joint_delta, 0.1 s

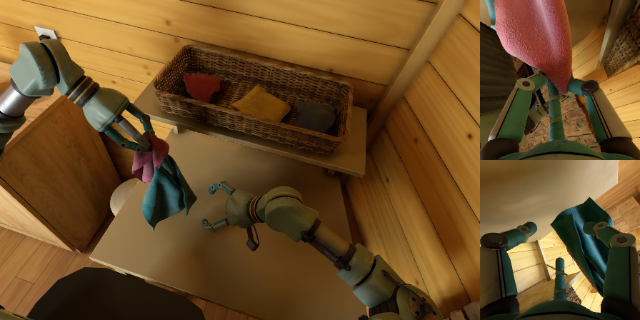R joints 67 47 -74 119 99 -61 -21, 462 -55 190, 17 68 -71, -31 72 62, 79, tips 0 -48 147, 41 24 146, -41 24 146. L joints 74 42 -41 108 140 -106 -82, 473 108 383, 6 -71 -71, 100 0 9, 4, tips 0 7 148, 12 -6 147, 5 -9 141. Torso joints 347. Base. Camera 118 -174 874, 60 13 -79, 29 -95 7

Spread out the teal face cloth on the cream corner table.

R510502523500542499374501t500500500i500500500m500500500 L500500500500500500500545t500464470i460522459m524526468 B500500500
